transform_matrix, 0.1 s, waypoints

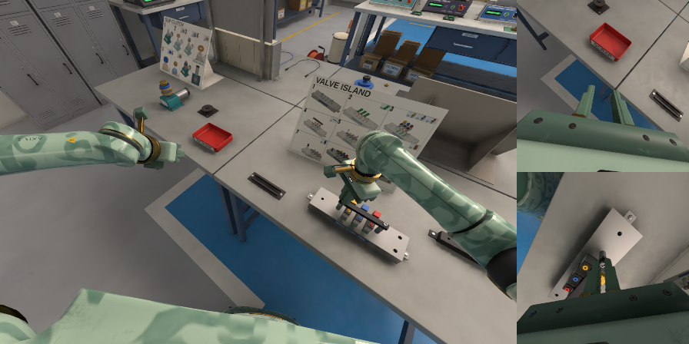R 472 -203 89, 0 0 -100, 93 36 0, 8. L 503 320 176, 64 1 -77, 0 -100 -1, 30. Base. Camera 137 11 600, 61 9 -78, 15 -99 0
right matrix: -0.361 0.933 0.003 0.472 0.933 0.361 -0.001 -0.203 -0.001 0.002 -1.000 0.089; gripper: 0.008
left matrix: 0.766 0.002 0.643 0.503 -0.003 -1.000 0.006 0.320 0.643 -0.006 -0.766 0.176; gripper: 0.030
base: 0.000 0.000 0.000

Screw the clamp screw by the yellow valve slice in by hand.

right matrix: -0.368 0.930 0.001 0.472 0.930 0.368 -0.001 -0.203 -0.001 0.001 -1.000 0.089; gripper: 0.018
left matrix: 0.769 0.011 0.639 0.502 0.005 -1.000 0.012 0.321 0.639 -0.006 -0.769 0.176
